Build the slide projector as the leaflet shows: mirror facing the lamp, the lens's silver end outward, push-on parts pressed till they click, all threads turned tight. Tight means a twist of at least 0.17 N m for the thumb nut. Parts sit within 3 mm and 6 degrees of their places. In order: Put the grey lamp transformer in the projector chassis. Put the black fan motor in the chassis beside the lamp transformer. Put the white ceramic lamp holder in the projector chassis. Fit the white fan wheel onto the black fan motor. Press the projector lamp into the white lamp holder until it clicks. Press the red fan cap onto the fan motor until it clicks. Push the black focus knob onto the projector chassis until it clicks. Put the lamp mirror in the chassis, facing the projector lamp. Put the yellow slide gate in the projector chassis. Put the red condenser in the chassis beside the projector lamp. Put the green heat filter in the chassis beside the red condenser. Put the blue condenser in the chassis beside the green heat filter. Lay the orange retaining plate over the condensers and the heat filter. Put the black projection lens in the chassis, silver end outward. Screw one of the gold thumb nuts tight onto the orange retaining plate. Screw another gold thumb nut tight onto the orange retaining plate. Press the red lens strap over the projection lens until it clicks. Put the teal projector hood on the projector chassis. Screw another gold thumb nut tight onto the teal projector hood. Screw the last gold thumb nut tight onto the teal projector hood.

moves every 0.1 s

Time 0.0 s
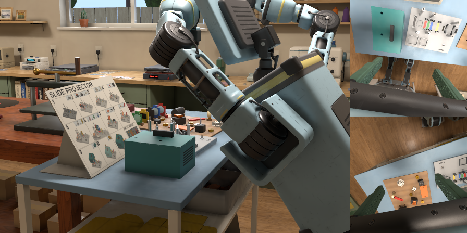C512 R568537700500600501454501411110e637506675 L507539617500600500546500589110e496515547

hold
R500498500 L500498500
R501494500e501499506 L500494500e497501504
R501488499e502496509 L501488499e496498505
R501483500e502490508 L501483500e498493505
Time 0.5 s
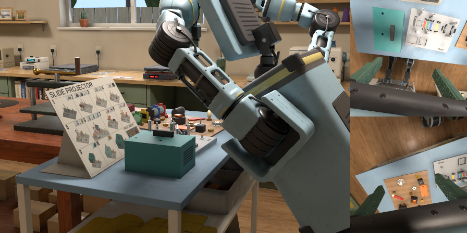C512 R569533700499600501454501411110e638505676 L508535617500600500546500589110e495515548

R501479500e501486505 L501478500e502486504
R500474500e499483504 L500474500500500501500e506480502
R500474500500500501500e499482503 L500475500e506478500
R500477500e500481502 L500476500e506478499
R500478500e500481501 L500478500e505478499
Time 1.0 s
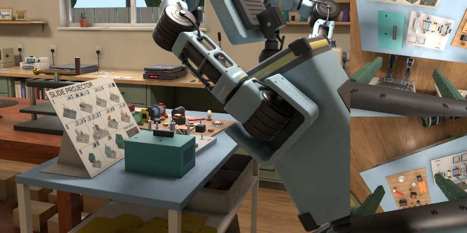C512 R569520700499600501454500411110e637496678 L508521617499600500546500589110e498505550

R500479500e499481501 L500478500e504479498
R500478500e500481501 L500479500e504479499
R500480500e500481501 L500480500e503479498
R500479500e500480501 L500479500e503479498
R500477500e500479500 L500476500e505477499
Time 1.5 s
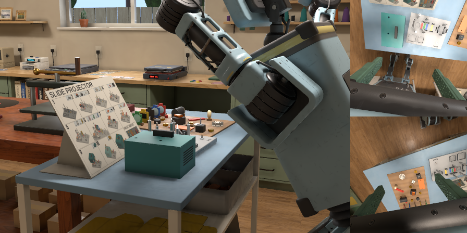C512 R569508700499600501454500411110e637485679 L508510617499600500546500589110e500493549

R500476499e500478500 L501476500e505477499
R501477499501500500500e501478500 L501477500e504478499
R500477500e501478500 L500477500501500500500e504478499
R500479500e501478500 L500479500e504479498
R500480500e501478500 L500480500e504479499
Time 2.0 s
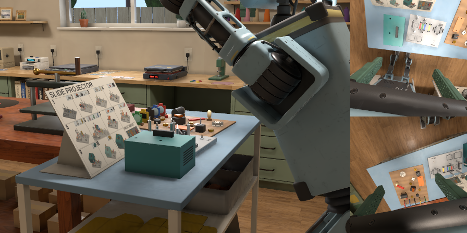C512 R569496700499600502454501411110e637473679 L508497617499600501546499589110e503481549

R500480500e501478500 L500479500e505479500
R500481501e500478500 L500481500e505480500
R499485501e501480501 L499486501e504482499
R498491501499500500500e501483503 L498491501499500500500e502485499
R497497501499500499500e499491504 L497498501499500499500e500493500
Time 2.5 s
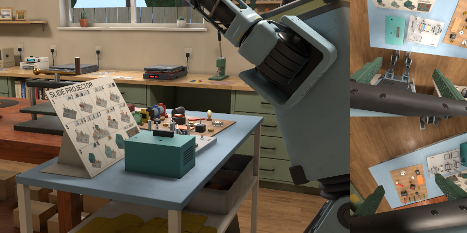C512 R569488700499600501454501411110e638462679 L508490617499600501546500589110e505471548

R498501501
L499502500
hold
hold
hold
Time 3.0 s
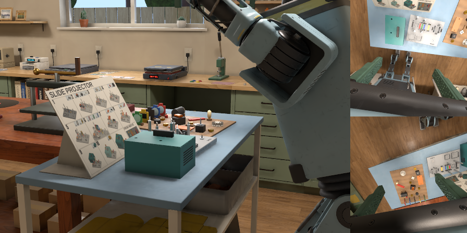C512 R568489700500600501454501411110e637462680 L507490617500600500546500589110e505471548

B500499502
B499496505
B497492510
B496489516
B495485521
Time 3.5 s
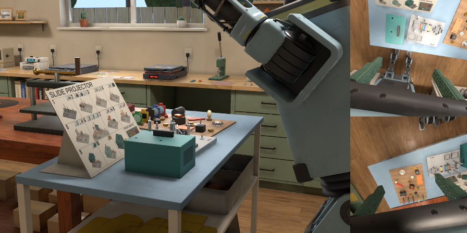C512 R566488702500600501457501410110e636462683 L508490616500600500543500590110e507471548

B493482526
B492479530
B492476534
B491473538
B490470542
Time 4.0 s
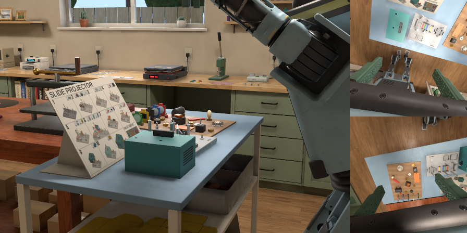C512 R558488706500600501469501405110e630462695 L511490614500600500531500595110e518471546

B489467546
B489465549
B489464551
B488463553
B488462554
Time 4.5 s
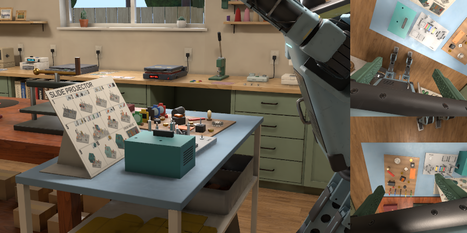C512 R545488710499600501487501401110e619462713 L517490611500600500513500599110e536471546

B487460555
B487460556
B487460557
B488460557
B488460556
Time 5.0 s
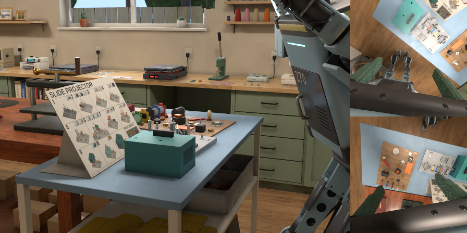C512 R531488713499600501508501400110e602462731 L523490610500600500491500600110e556471549

B488461554
B488463552
B488464550
B489466548
B489468546
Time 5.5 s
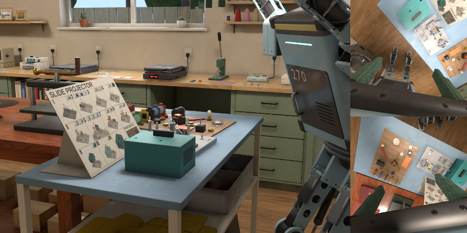C512 R517488712499600501527501404110e583462743 L529490610500600500473500596110e573471556

B490471542
B491473538
B492476534
B493479530
B494482525
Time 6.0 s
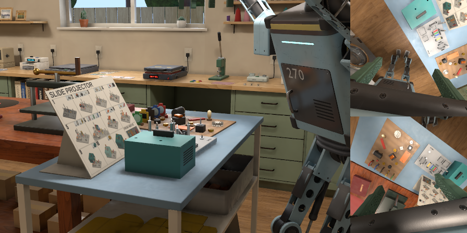C512 R509488710499600500538501408110e568462750 L533490610500600500461500592110e584471563

B495486520
B496489515
L500500499 B497493511
hold
hold
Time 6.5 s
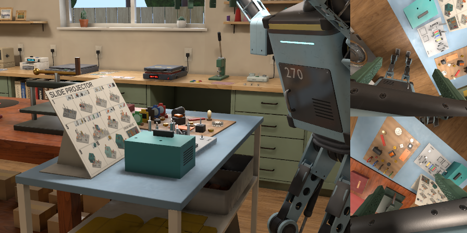C512 R505488709499600500543501410110e563462752 L535490610500600500457500590110e588471566

hold
hold
hold
hold
R500500501
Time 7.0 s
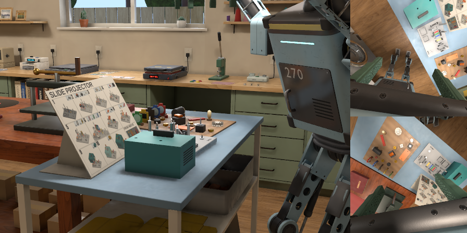C512 R505488709499600500543501410110e563462752 L535490610500600500457500590110e588471566

R499501503
R498504508500501501500
R496507513500502501500e504504507
R495510519500503501500e506504509
R494513523500504501500e507507512
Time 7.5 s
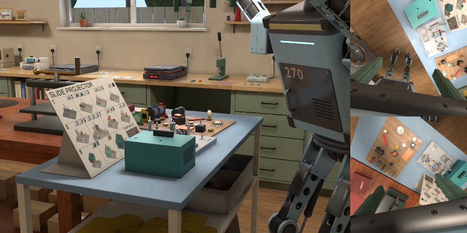C512 R503492715497600500540501408110e564464754 L535490610500600500457500590110e588471566

R494517527500504502500e507510514
R493521531500504502500e508513516
R493524534500503501500e508515517
R494528536500503501500e508516518
R495533536501503501500e508519519
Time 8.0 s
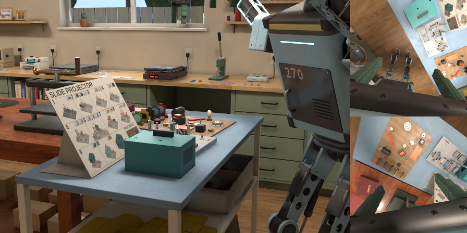C512 R500505733495600500534502406110e568471763 L535490610500600500457500590110e588471566

R496537534501502500500e507521519
R496542532e506523518
R497545529e505525517
R498548525500498499500e504527516
R499549519500496499500e502527514
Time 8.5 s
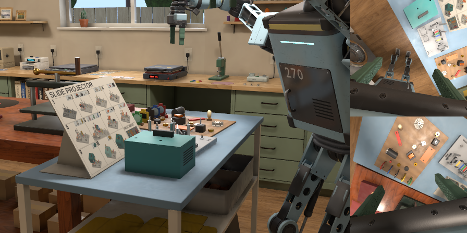C512 R498529749496600500535502406110e571484773 L535490610500600500457500590110e588471566

R499550514500495499500e500527512
R499550508500494498500e498527510
R500549503500493498500e496526508
R500547499500492499500e495526507
R500544495500492499500e494524505
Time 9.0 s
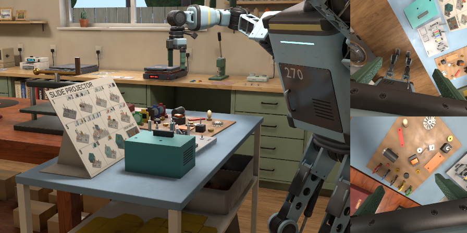C512 R497553751499600500545500411110e570498778 L535490610500600500457500590110e588471566

R500541491500491499500e493522503
R501537489500490499500e493520502
R500532488500491500500e493518501
R500527488500492500500e493515500
R501524488500492500500e493513499
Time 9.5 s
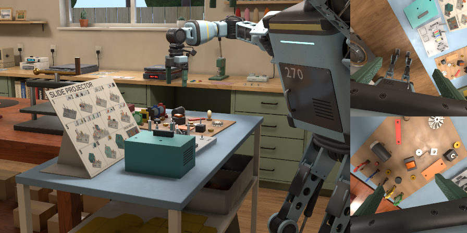C512 R498573745500600500560500420110e566509779 L535490610500600500457500590110e588471566

R501519489500493500500e494511499
R500514491500495500500
R500510494500496500500
R500506497
hold
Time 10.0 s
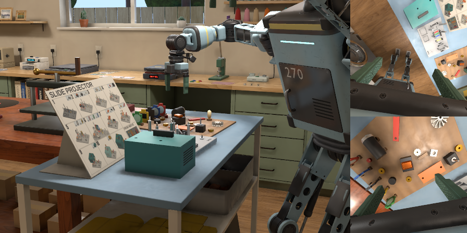C512 R498579741500600500566500425110e564512779 L535490610500600500457500590110e588471566

hold
R501501500500497500460 L506503493e506498489
R501503500500493500460 L512507486500499500500e513495478
R502504499500489500465 L519511477500498500500e521492468
R502504499500486500500 L524513472500498500500e525494462
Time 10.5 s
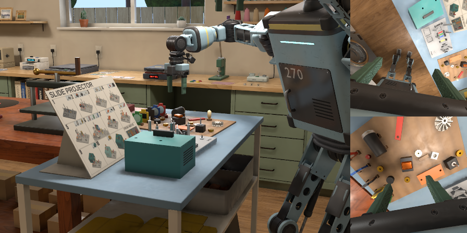C512 R498580741500600500573500432073e564512779 L539493605500600500456500590110e594469558

R502506500500483500500 L527514470500498500500e524502459
R502508500500482500500 L527515469500498499500e524507460
R501508500500482500500 L527515469500498499500
R501507500500482500500 L527515469500498500500
R502506500500482500500 L527515469500498500500
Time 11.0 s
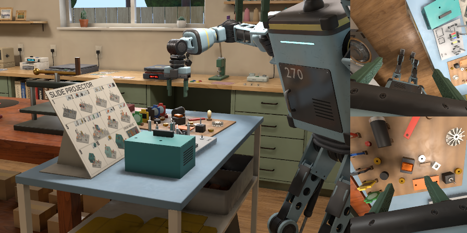C512 R499584741500600500591500459067e564513779 L554501588499600500452500588110e607472537

R502506500500482501500 L527515469500498499500
R502507500500482501500 L527514469500498499500e529512471
R502507500500482500500 L527515469500498499500e531513472
R502507500500482500500 L527515469500498500500e532515474
R501507500500482500500 L527515469500498500500e532517476
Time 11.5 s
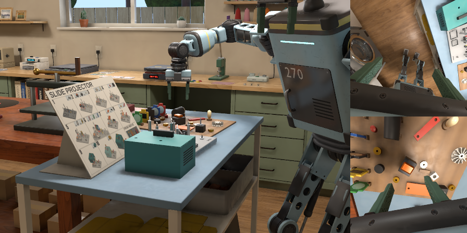C512 R500588741500600500600500495067e564512779 L570510570499600500449500586110e623479522

R502507500500482500500 L527515469500498499500e533518478
R501506500499482500500 L527514470500498499500e534518480
R502508500499482500500 L527516469500498499500e535520482
R502507500500482500500 L527515469500498500500
R502507500500482500500 L527515470500498500500
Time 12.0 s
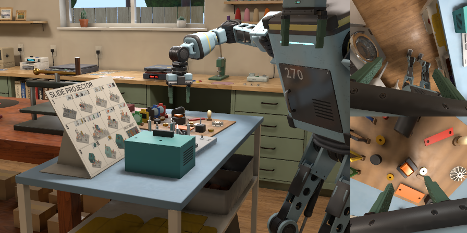C512 R501592741500600500596500529067e564513779 L585518553500600500445500584110e642490512

R501506499500482500500 L526513472500498500500
R502507500500482500500 L521511477
R502507500500483500500 L515509482
R501507500500484501500 L507505490499499499500
R501507500500484501500 L502501497
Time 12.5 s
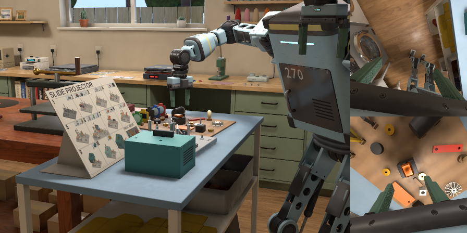C512 R502595741499600500582500558067e563513779 L593523544500600500444500583110e655499508

R501505500500487500500 L500499501500500500500
R501503500500492500500
R501501500500496500500 L500500500
hold
R500500500
hold
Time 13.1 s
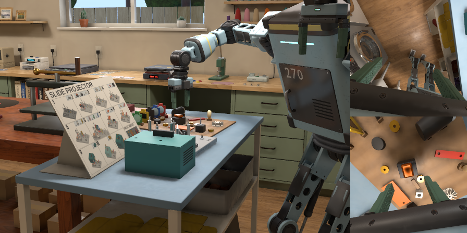C512 R502596741500600500575500566067e563513779 L593522544500600500444500583110e655499508

R499502500
R496509504
R494518509500501500500
R494528508
R496533504
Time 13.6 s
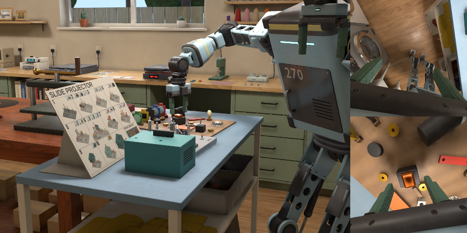C512 R500605744500600500575500566067e561516778 L593522544500600500444500583110e655499508

R499529501
R500521500
R500512500
hold
hold
hold
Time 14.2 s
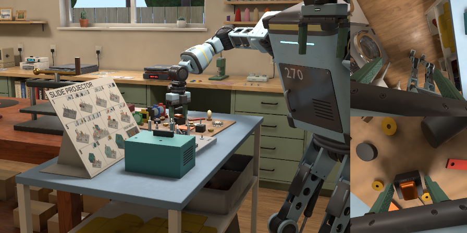C512 R500613744500600500575500566067e558520776 L593522544500600500444500583110e655499508

R500499500500500500460
R500500500500500500460
R500500500500500500460
R500500500500500500490
R500495500500500500490
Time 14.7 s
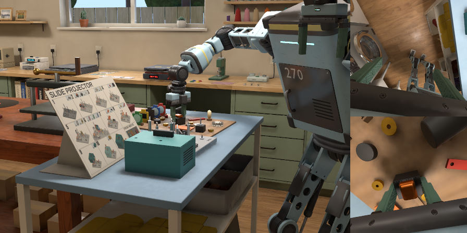C512 R500613744500600500575500566050e558520776 L593522544500600500444500583110e655499508

R501487499500500500490
R503475495
R509465487500499501500
R517462477500497500500
R523468468500496500500e510492504
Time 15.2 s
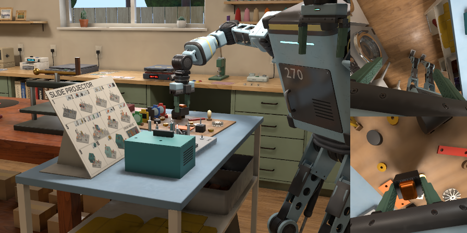C512 R505599737499600500574500568050e562514778 L593522544500600500444500583110e655499508

R525476461500496500500
R525483457500496500500
R524489455500496499500
R522492453500495499500
R520495451500495500500
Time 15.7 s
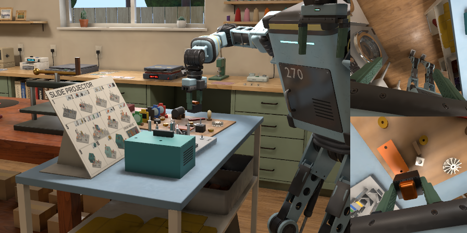C512 R518592713500600501568500573050e559517777 L593522544500600500444500583110e655499508

R517497450500495500500
R513499449500495500500
R510500448499495500500
R507502448499495500500e464534465
R503503448500494500500e463532458
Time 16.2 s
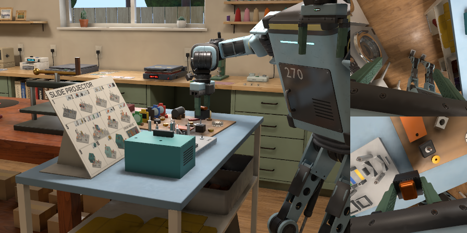C512 R524593689499600500562500579050e542535763 L593522544500600500444500583110e655499508

R499503448500494500500e465530454
R496503448499495499500e470527452
R492503449499495500500e474522451
R489503449500495500500e477517449
R486504450500495500500e480514449
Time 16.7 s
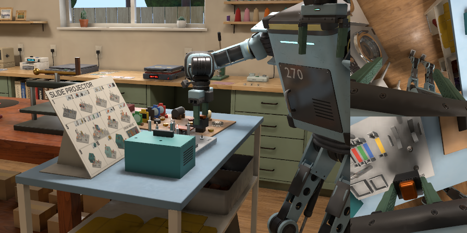C512 R520596658500600500553500585050e527548737 L593522544500600500444500583110e655499508

R482503450499495500500e484509451
R480503452499495500500
R477501453499496501500
R476504456500496501500
R476505459500496500500
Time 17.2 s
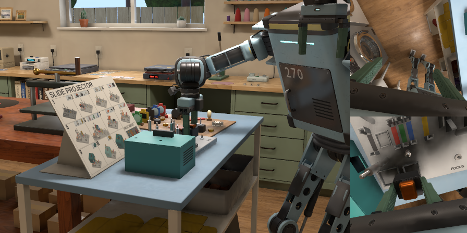C512 R509599633500600500545500589050e520552711 L593522544500600500444500583110e655499508

R479507467499497500500
R485509478499498501500
R490508489
hold
R499499500
